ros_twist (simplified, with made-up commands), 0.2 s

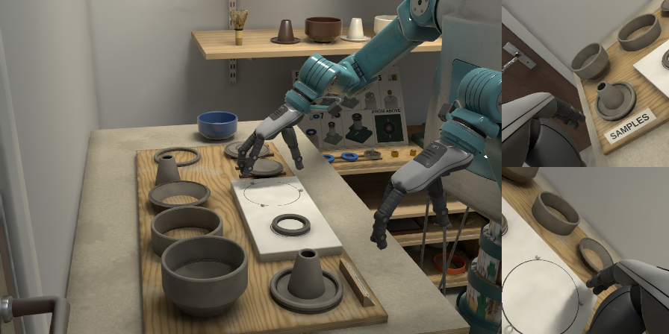R 425 -279 70, 1 1 -100, 99 -11 0, 96, tips 15 -15 122, 21 108 123, 4 108 124. L 397 152 138, -5 0 -100, -100 0 5, 96, tips 15 12 123, 21 -106 124, 4 -106 125. Camera 917 758 555, -36 -85 -39, -92 39 1

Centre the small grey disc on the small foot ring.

right_twist: {linear: {x: -0.055, y: -0.213, z: 0.000}, angular: {x: -0.03, y: -0.02, z: -0.16}}
right_gripper: {position: 0.096}
right_thumb: {thumb_x: 0.000, thumb_y: 0.000, thumb_z: 0.000}
right_index: {index_x: 0.000, index_y: 0.000, index_z: 0.000}
right_middle: {middle_x: 0.000, middle_y: 0.000, middle_z: 0.000}
left_twist: {linear: {x: 0.000, y: 0.000, z: 0.000}, angular: {x: 0.00, y: 0.00, z: 0.00}}
left_gripper: {position: 0.096}
left_thumb: {thumb_x: 0.000, thumb_y: 0.000, thumb_z: 0.000}
left_index: {index_x: 0.000, index_y: 0.000, index_z: 0.000}
left_middle: {middle_x: 0.000, middle_y: 0.000, middle_z: 0.000}
